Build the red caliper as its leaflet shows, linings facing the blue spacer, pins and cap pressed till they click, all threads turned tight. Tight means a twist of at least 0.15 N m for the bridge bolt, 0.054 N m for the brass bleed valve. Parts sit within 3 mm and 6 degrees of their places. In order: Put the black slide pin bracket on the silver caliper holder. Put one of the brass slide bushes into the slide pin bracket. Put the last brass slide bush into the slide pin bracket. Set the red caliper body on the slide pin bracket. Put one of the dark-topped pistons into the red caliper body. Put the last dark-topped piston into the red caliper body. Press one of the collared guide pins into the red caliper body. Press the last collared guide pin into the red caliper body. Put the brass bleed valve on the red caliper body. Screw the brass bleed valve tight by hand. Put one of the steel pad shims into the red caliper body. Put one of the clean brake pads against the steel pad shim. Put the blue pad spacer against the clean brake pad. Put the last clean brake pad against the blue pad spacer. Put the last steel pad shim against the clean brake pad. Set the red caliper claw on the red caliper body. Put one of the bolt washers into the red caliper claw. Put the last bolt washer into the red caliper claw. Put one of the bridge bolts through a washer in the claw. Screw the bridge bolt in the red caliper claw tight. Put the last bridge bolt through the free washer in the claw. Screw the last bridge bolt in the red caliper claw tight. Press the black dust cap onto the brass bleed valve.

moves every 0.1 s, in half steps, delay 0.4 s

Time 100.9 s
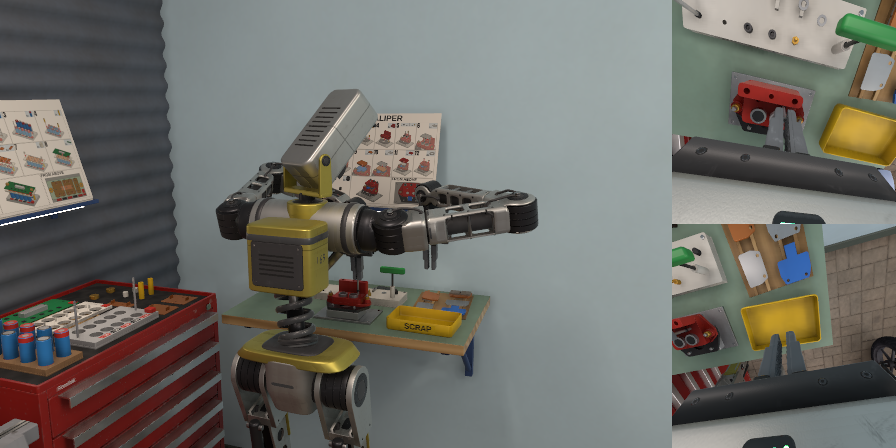C512 R564625686505599513593500463009e606574622 L514640715506599513593500462004e450566741

L500518500
L500520500
L500524500
L500524500
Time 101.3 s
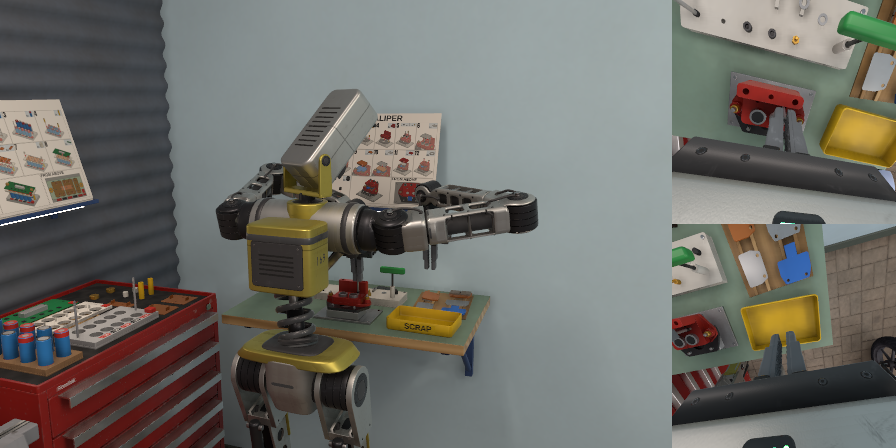C512 R564625686505599513593500463009e606574622 L514641715506599513593500462004e450567741

hold
hold
L500506500
L500498500
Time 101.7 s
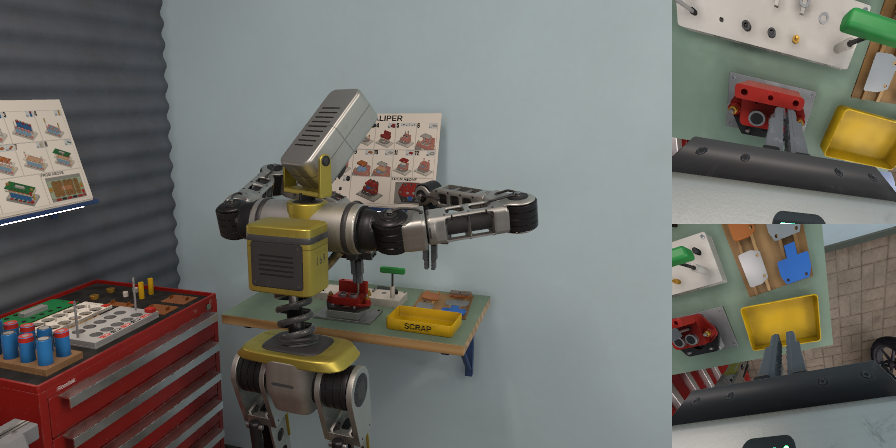C512 R564625686505599513593500463009e606574622 L514643715506599514593500463004e451568741

L498496499
hold
hold
L500496500
hold
